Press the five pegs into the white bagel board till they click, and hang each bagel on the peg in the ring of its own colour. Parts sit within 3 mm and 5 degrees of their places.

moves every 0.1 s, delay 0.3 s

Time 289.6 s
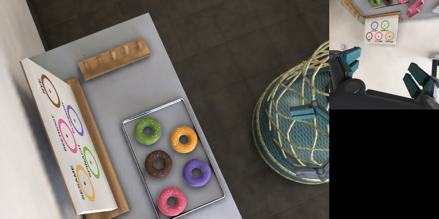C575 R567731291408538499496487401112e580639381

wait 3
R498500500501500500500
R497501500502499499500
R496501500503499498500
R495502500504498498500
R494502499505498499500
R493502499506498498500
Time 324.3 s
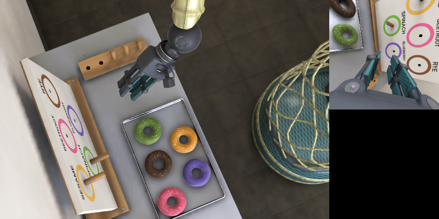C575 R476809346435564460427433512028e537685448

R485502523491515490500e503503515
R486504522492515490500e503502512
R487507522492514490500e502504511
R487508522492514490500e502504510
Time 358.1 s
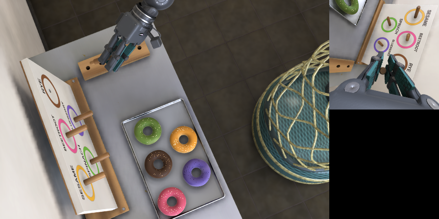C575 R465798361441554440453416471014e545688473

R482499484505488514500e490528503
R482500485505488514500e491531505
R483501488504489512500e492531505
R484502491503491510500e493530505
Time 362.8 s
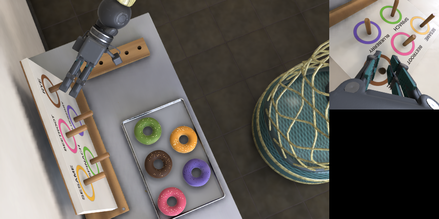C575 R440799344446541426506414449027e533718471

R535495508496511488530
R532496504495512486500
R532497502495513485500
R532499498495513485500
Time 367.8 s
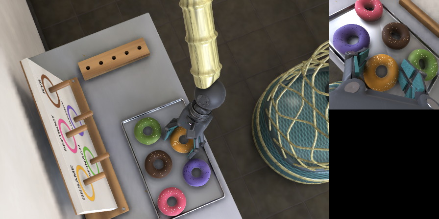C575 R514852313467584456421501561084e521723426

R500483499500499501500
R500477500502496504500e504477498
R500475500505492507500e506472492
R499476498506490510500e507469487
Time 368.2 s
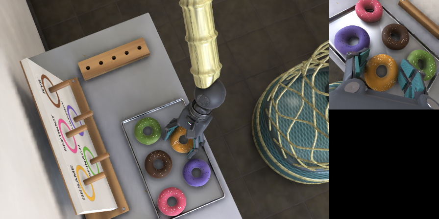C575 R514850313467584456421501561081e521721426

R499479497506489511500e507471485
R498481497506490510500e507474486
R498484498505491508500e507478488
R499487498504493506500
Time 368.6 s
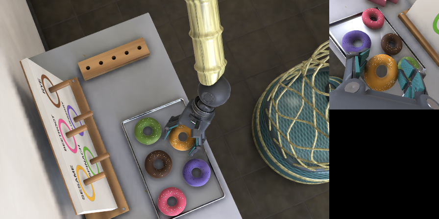C575 R514840313463582457414487550081e524710424

R499491499503495505500
hold
hold
hold
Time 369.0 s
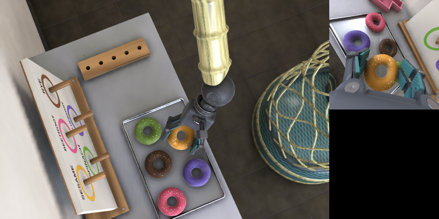C575 R513833312458581458411474538081e526700419

hold
R500495498501497502500
R499490497503494505500
R498485497504492508500
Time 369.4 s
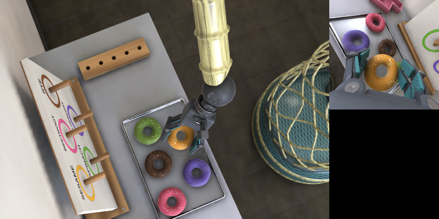C575 R513833312458580458411473537081e527699418

R496482496506490510500
R495479495507488511500e512475484
R494478493507487512500
R494479493507487512500
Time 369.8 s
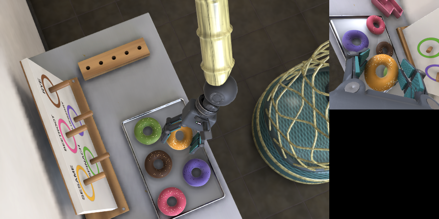C575 R512829311455579458411463527081e529694415

R493479492507487513500
R492479491507487513500
R491479491507487512500e513480487
R490480491507487512500e512482489
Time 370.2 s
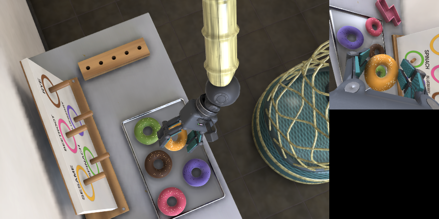C575 R509819308450575456416446505081e534683408

R489481491507487512500e513484487
R488482489507487513500e513485486
R488483488507487513500e512486486
R488484488506486512500e510489488
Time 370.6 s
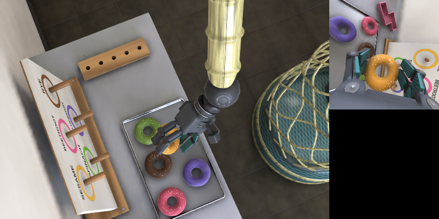C575 R505811305445570454429432483081e540674402

R485485489506486512500e508491490
R484487489507487513500e507494490
R484488488507487513500
R483490488507487513500
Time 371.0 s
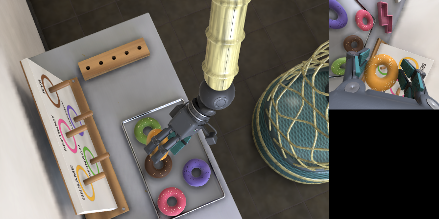C575 R501804300443565450445424465081e545668396

R482491488507487512500
R481493488507487512500
R481495489506487512500
R481497489506487513500e493509499
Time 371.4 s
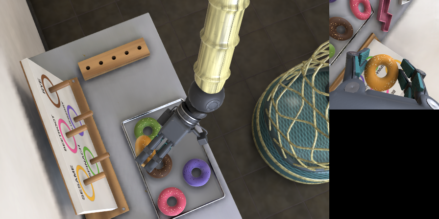C575 R492799294441559444472421446081e548666392

R481498489507487512500e493510499
R482499490506489511500e493510499
R484500492505491509500e493510500
R486501494503493506500e494509500
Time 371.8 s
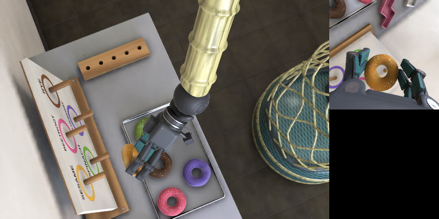C575 R484797290443554438499424435081e547668390

R487501494501496503500e495508499
R488501495e495508499
R489501495500500501500e496507499
R494501497
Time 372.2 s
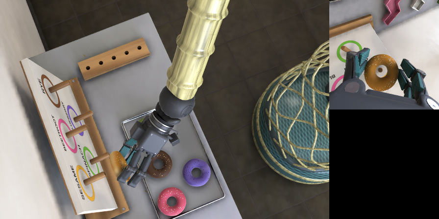C575 R477797286445552435515430431081e544672389

hold
hold
hold
hold
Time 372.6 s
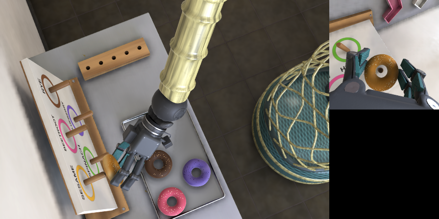C575 R473798285445552435516430431081e542675389

hold
hold
R491502496500499499500
R481505491501499498500
R473507488
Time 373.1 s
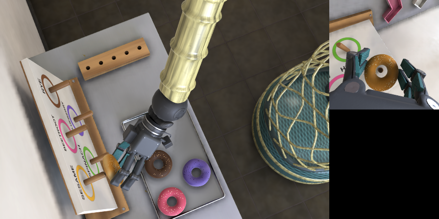C575 R473798285444552435516430431081e542675389

R471507487
R476506489
R482505492e492516498
R490504495e494511499
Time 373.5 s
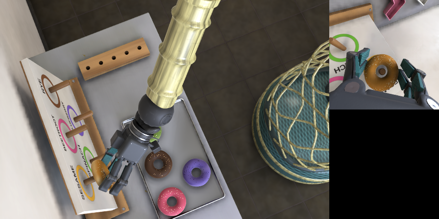C575 R464800281446553435516430430081e540680387

R496501498500500501517e497505500
R499500499e499502500
Re500501500
hold
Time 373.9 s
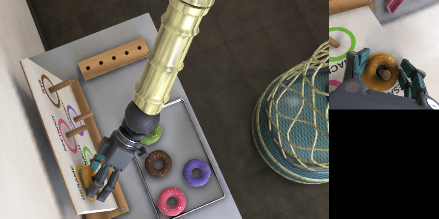C575 R458802278446553435515430430081e536687386

hold
hold
hold
R510498504
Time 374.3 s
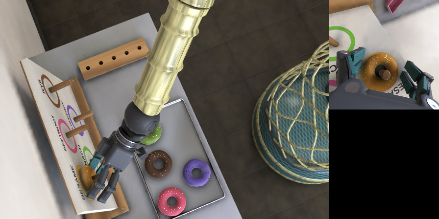C575 R457803278446553435516430430098e536687386

R520496509499501499500
R529494513498503497500
R533494515498505494497
R529496513497508490500
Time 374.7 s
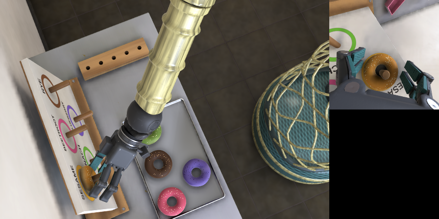C575 R459802278446553435516430430098e537686386

R522498511495511488500e509484503
R518500512494513486500e507487505
R517501514494513486500e506489506
R516502514495513486500e504490507
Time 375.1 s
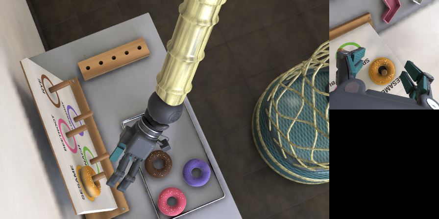C575 R472800285445556437501426433098e542677388

R515504515495513486500e502493509
R512506516494512486500e500495511
R509508517494512486500e499498512
R507510518494513486500
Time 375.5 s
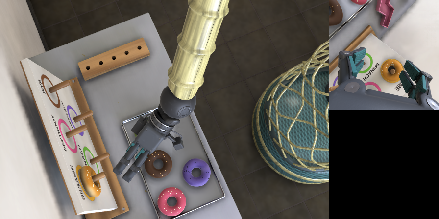C575 R480801291446562443473423442095e544672390

R506512517494513486500
R504513516495512486500
R503514516495512486500
R501515515494513486500
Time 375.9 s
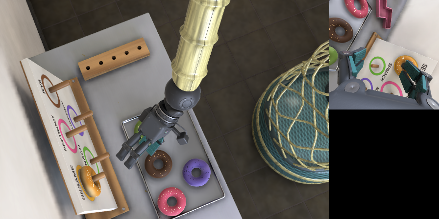C575 R483805298449567447447426458095e543671396

R501516514494513486500
R500517514494513486500
R500517513494512486500
R501517512495512486500
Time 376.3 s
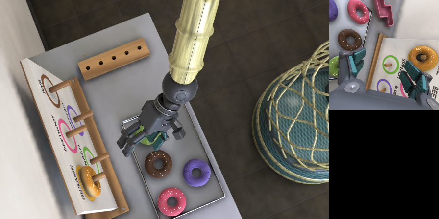C575 R484811305454573450426437476095e540674402

R501518512495513486500
R501518511494513487500e490515514
R500518510494512487500e489517515
R500519511494512486500e491516512
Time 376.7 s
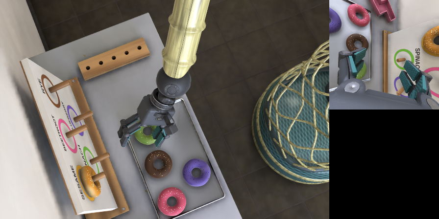C575 R484819311460578451412453496095e537679406

R501519510494513486500e492515510
R503519508494513486500e492516510
R503518507494512487500e492516509
R503518508495511487500e493516508
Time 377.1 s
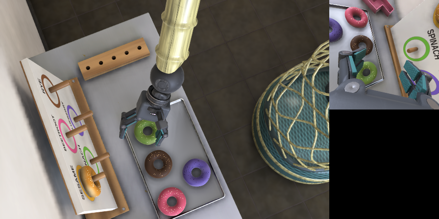C575 R484826315466580451406470515095e533685412

R503517507496510488500e494514509
R503516506497508492500e494515509
R504515505498505496500e494515509
R502509503499502498500e496510506
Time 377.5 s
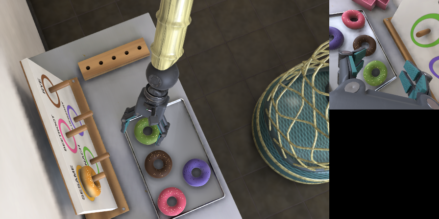C575 R486834318474582449406491534095e529692416

Re498505503
hold
hold
hold
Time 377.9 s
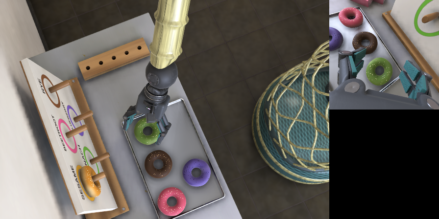C575 R487840321477583449409500542095e527698419

hold
hold
R501507499
R502515499
R502521499
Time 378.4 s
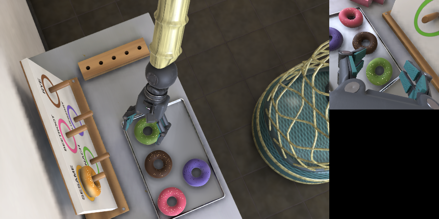C575 R487840321477583449409500542095e527698420

R501523500
R501520500
R501514500
R500507501
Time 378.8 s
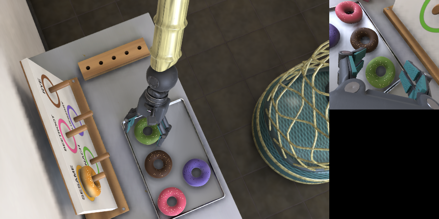C575 R487847320477583449409500542095e525704421

R500502500
hold
R501500499500500500485
hold
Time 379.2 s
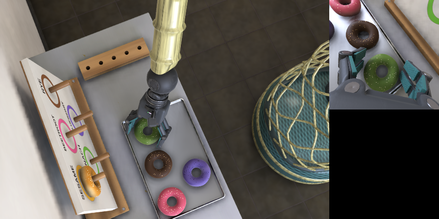C575 R487852320477583449409500542095e523711422

hold
hold
R500498500
R500491500
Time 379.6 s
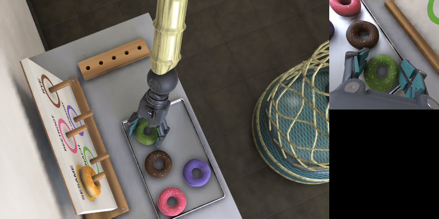C575 R487852320477582449409500542082e523711422

R500483500500498502500
R500481499502495506500
R500484499504491509500
R500487498506489512500
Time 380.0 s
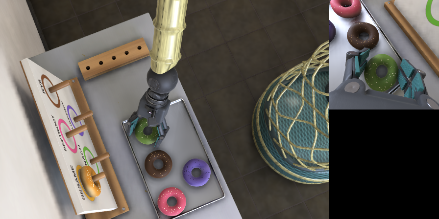C575 R487850320477582448409500541081e524710422

R499487499506488513500
R500487499506488513500
R500486498505488513500
R500487497505488513500
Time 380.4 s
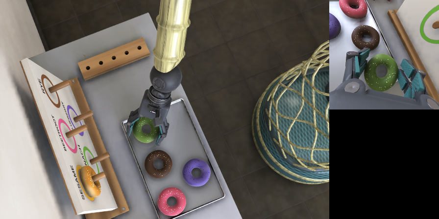C575 R487843320471582450405484528081e525703421

R499488497506488513500
R499489497505489512500
R500490497504491511500
R500492499503493508500
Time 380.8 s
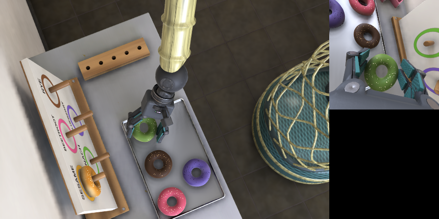C575 R487837319465580451407464509081e527698420

R500494499503495505500
hold
R500499499500499501500
hold
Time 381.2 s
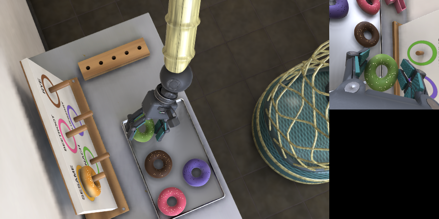C575 R486833318460577451413451494081e528695418

hold
hold
hold
R500498499501498503500
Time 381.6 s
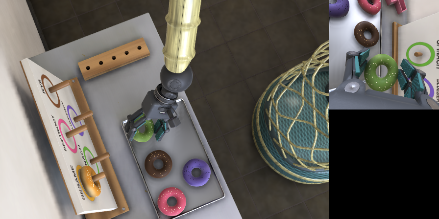C575 R486833318459577451414450493081e529694418

R500495499502496505500
R500492498504493508500e503493497
R499490496505491510500
R499489495505489512500
